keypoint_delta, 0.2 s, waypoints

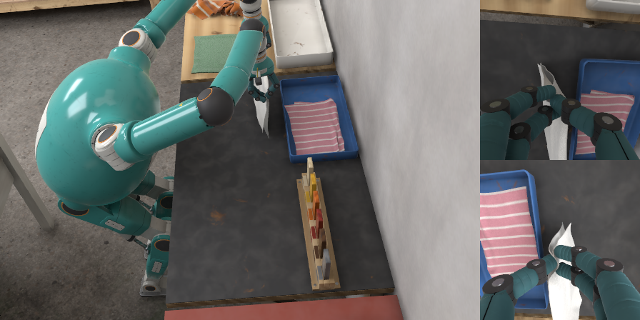R -6 1022 1194, 9 100 -1, -100 9 -2, 0, tips 0 -11 143, 12 2 145, -12 1 145. L -13 1023 1411, 9 100 -1, 99 -9 4, 0, tips 0 -2 142, 12 -13 143, -12 2 146. Base. Camera 1201, -6 74 67, 100 8 0

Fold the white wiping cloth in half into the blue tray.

R538503487518496500518499500t500510496i500492496m500491496 L539503488516496500517499500t500493496i500502499m500511494 B500500500
